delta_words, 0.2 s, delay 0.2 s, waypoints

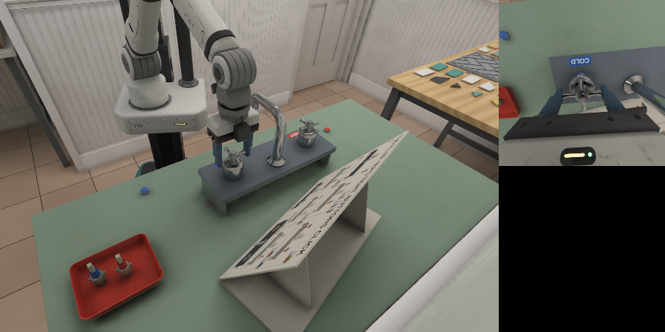R -18 456 523, 0 100 0, 83 0 56, 71. Camera 1414, 3 68 73, 100 -5 0

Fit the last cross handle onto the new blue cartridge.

R tipaway 0 open 19
